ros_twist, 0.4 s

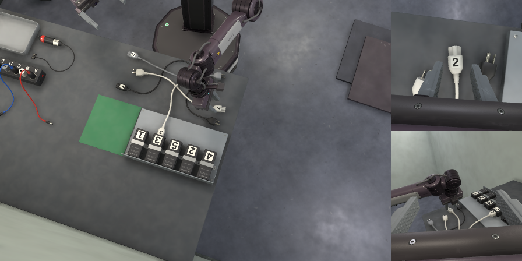R 434 -195 1150, 57 82 -7, 81 -58 -6, 110. L 605 172 872, 6 43 -90, 99 -14 0, 39. Camera 1061 205 2158, -26 -7 -96, -13 99 -3

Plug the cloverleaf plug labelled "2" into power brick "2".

right_twist: {linear: {x: 0.001, y: 0.000, z: 0.000}, angular: {x: 0.00, y: 0.00, z: 0.00}}
right_gripper: {position: 0.110}
left_twist: {linear: {x: 0.001, y: 0.016, z: -0.074}, angular: {x: 0.00, y: 0.01, z: 0.32}}
left_gripper: {position: 0.034}
